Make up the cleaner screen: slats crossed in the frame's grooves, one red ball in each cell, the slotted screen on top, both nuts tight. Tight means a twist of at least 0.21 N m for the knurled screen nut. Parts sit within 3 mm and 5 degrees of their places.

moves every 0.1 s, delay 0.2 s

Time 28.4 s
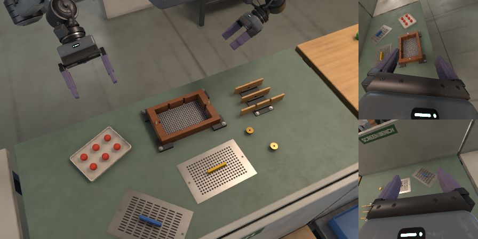C557 R441658377539551424409508459094e368664468 L543706471424555465484536592094e639684554

hold
R500498500 L500498500
R500492500e500492500 L500492500e500492500
R500484500e500484500 L500484500e500483500
R500478500e500478500 L500478499e500479500
R500475500e500475499 L500474500e500478499
R500475500e500476499 L500475500e500477499
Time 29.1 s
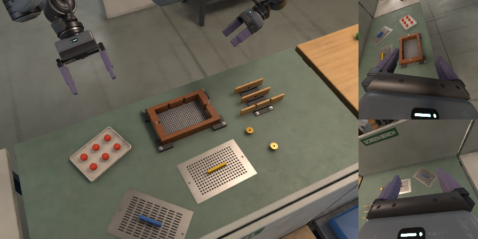C557 R441651377539551424409508459094e368657468 L543699471424555465484537592094e639678554

R500478500e500478500 L500478500e500478500
R500478500e500478500 L500478500e500478500
R500478500e500478500 L500478500e500478500
R500478500e500478500 L500479500e500478500
R500481500e500480500 L500481500e500479501
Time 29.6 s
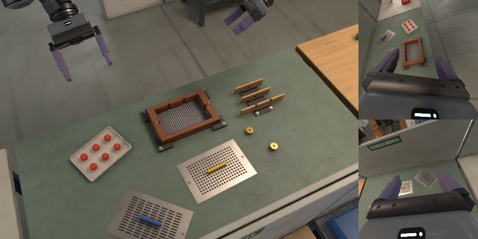C557 R441638377539551424409508459094e368644468 L543686471424555465484537592094e639666553

R500486500e500484502 L500486500e499481502
R500493500 L500493500
hold
hold
hold
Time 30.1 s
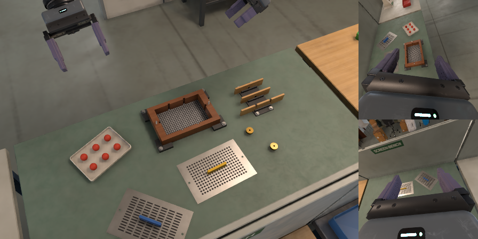C557 R441632377539551424409508459094e368638469 L543680471424555465484536592094e638658554

hold
hold
B507499500
B521498500
B533497500
B535496500
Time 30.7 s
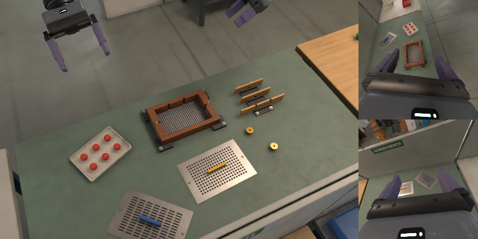C557 R442633375539551424409508459094e369638465 L543680469424555465484536592094e640658550

B526497500
B512499500
hold
hold
hold
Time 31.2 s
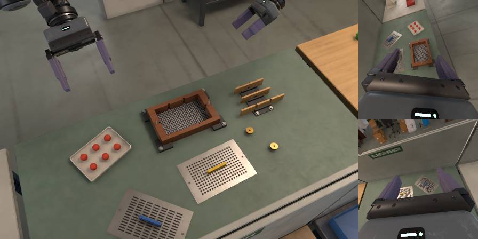C557 R446632362539551424409508459094e372638454 L547679456424555465484536592094e643658539

hold
hold
hold
hold
R500502499
R499506498501500499500
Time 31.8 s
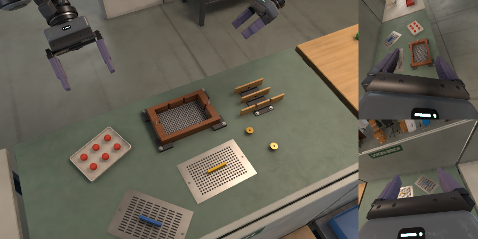C557 R446632363539551424409508459094e372638454 L547679457424555465484536592094e643658539

R499510498502500499500
R499513497502499499500
R499516496503499498500e502513499
R499521495503499498500
R501524494503498498500
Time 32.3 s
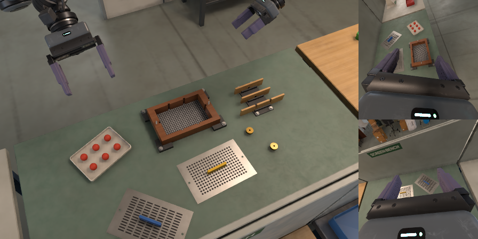C557 R445637361541553425410511458094e373641455 L547679456424555465484536592094e643659539

R503529495505497497500e503519501
R506532495505497496500e506523498
R510535495505497497500e507523497
R514538497505495497500e508523497
R519540498505494496500e510526497
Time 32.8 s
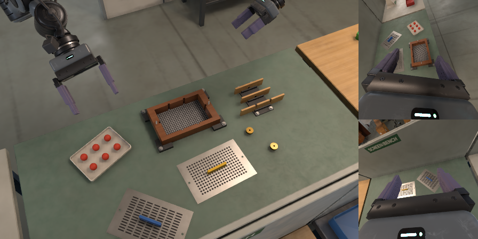C557 R447653358547556432413519455094e375652454 L547680456424555465484536592094e643659539

R525543499506493495500e513528495
R532543500505492495500e516528493
R539544503505491495500e518528492
R546544507505490495500e521528491
R552542511504489496500e524527489
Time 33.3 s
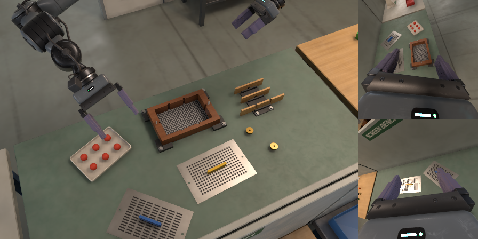C557 R461676357560558445421531447094e383667451 L547679456424555465484536592094e643659539

R559539514503487496500
R564537518502486496500
R569534523501485497500e531520485
R572530528501484497500e533516483
R573527532500483498500e535515483
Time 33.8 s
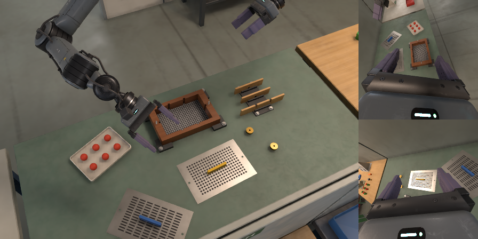C557 R494699365576555465439541432094e398680443 L547679456424555465484536592094e643658539

R572524537498483498500e536513483
R571521541497482499500e537509483
R567518545496481500500e538505483
R563516547495482500500e537503484
R558516549494482501500e537500485
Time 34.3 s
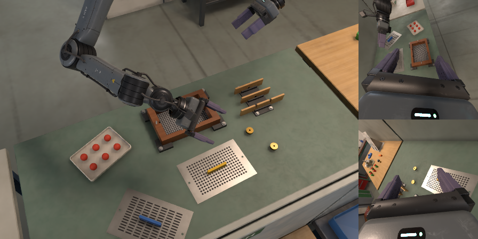C557 R534712384584553491466540415094e419686433 L547679457424555465484536592094e643658539

R552516549493482501500e537497485
R545515547493483501500e535495486
R538515545492483502500e533494488
R532515543491484502500e532492489
R527515539491485502500e529491490
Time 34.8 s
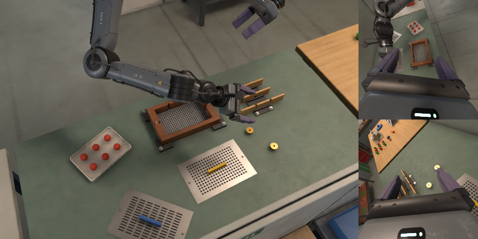C557 R564721410582555513497527404094e439685424 L547680456424555465484536592094e643658539

R521515535491486503500e527491492
R517515531491487503500e525490493
R513514526492488502500e522490494
R509513522493490502500e519491495
R506511518493491502500e516491496
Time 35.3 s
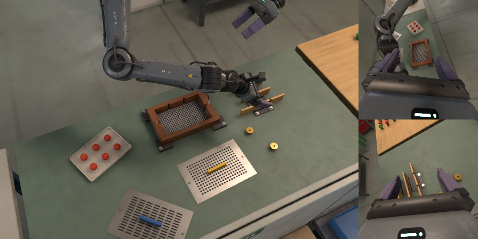C557 R578730430574562525523511403094e453680420 L547679456424555465484536592094e643658539

R504510514494492502500e514492497
R503509511495494502500e511494498
R502507508496496501500e508496498
R501504505498497501500e505497499
R501502502e503498499
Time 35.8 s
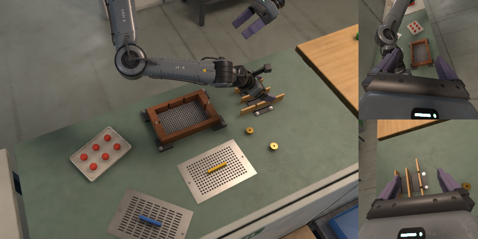C557 R581736438568568528537501407094e460676418 L547679456424555465484536592094e643658539

hold
hold
hold
hold
R500507500500500500460 L513507495505492500460
R500516500500500500460 L528514490511484500460
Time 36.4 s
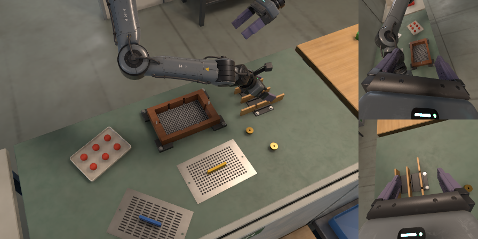C557 R581737439567569529539500408094e461676418 L547679456424555465484536592094e643659539

R500524501500500499460 L540519487515477501460
R500528500499500499460 L548523485516471502500
R499524500499500500460 L550524484515468503460
R500516500500500500466 L550524484514467503469
R500509500 L551524483512466503500
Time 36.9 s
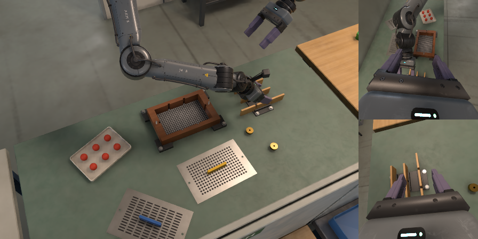C557 R581748439567569528539500408052e462680421 L566689450440563452448514584066e644653549

L551524483510465504500
L550523484507465505500
L550522485505464505500
L550522485503464505500
L550522485501464506500
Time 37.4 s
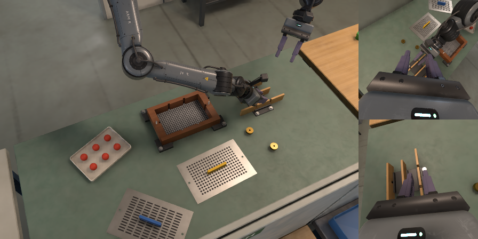C557 R581751439567569528539500408026e463681422 L594702440472571435406495535042e644652554

L550522485499465508500
L551522485496465509500
L552522485494465509500
L549521486493467510500
L540517488493474508500
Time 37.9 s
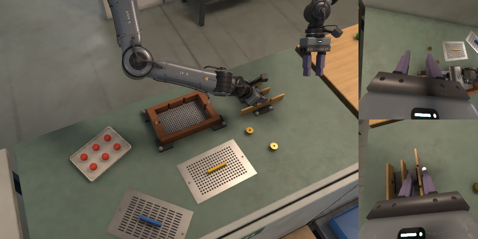C557 R581751439567569528539500408026e463681422 L623714431508569428407479469042e642659553

L529512491494481506500
L516506495496489503500
hold
hold
hold
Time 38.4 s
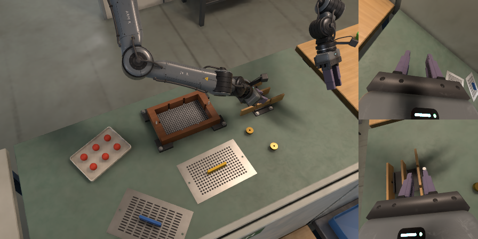C557 R581751439567569528539500408026e463681422 L639721426527564428427465441042e639665551

hold
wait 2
R506506503
R512512506
R512517507
R507519504
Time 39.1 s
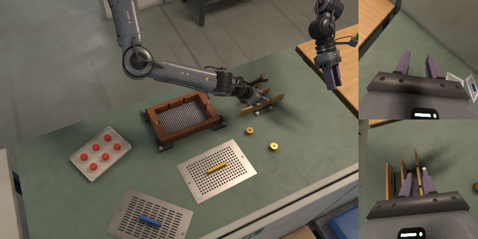C557 R583753439567569528539500408026e466682423 L639721426527564428427465441042e639665551

R502519501
R501517500
R501509500
R500503500
hold
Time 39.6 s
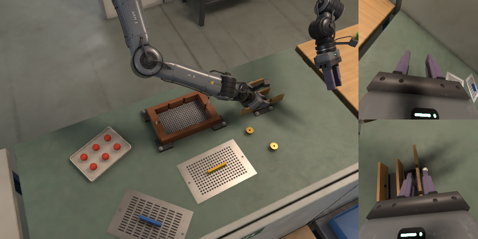C557 R586762441567569529539500408026e470685427 L639721426527564428427465441042e639665551

R499500500500500501474
hold
hold
hold
hold
